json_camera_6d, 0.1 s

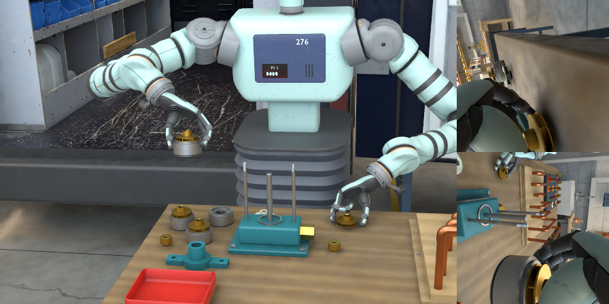R -86 -17 1414, 5 93 -36, 100 -5 1, 53, tips 13 7 104, 18 73 105, 4 72 105. L 275 158 1553, -26 86 -44, 92 9 -38, 37, tips 13 -5 105, 13 -73 105, 5 -37 62. Base. Camera 673, -4 -95 -32
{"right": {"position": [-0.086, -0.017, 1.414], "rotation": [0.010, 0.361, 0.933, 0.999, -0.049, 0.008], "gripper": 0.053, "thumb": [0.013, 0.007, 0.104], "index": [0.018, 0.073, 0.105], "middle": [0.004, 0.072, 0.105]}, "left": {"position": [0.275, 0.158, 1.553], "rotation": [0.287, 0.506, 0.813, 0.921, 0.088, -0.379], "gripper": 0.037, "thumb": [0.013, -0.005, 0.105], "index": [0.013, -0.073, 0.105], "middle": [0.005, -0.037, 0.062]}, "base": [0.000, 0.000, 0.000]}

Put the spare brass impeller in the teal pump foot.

{"right": {"position": [-0.086, -0.017, 1.413], "rotation": [0.010, 0.361, 0.933, 0.999, -0.049, 0.008], "gripper": 0.038, "thumb": [0.013, 0.026, 0.102], "index": [0.017, 0.059, 0.104], "middle": [0.004, 0.066, 0.104]}, "left": {"position": [0.276, 0.158, 1.553], "rotation": [0.286, 0.506, 0.813, 0.921, 0.087, -0.379], "gripper": 0.035, "thumb": [0.013, -0.008, 0.105], "index": [0.013, -0.068, 0.105], "middle": [0.005, -0.037, 0.062]}, "base": [0.000, 0.000, 0.000]}
